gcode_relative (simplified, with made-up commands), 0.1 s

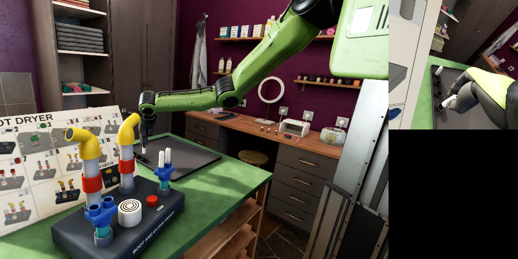R 435 -591 91, 0 0 -100, -11 -99 0, 7, tips 16 34 125, 24 56 125, 7 57 126, -10 40 61. Base. Camera 521 273 431, -32 -90 -30, -95 31 7

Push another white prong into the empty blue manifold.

G91 G1 X2.9 Y2.0 Z17.1 A0.0 B0.0 C-3.0 S0.0
M100 (thumb) -0.5 1.0 0.0
M100 (ring) 0.0 1.0 -1.7
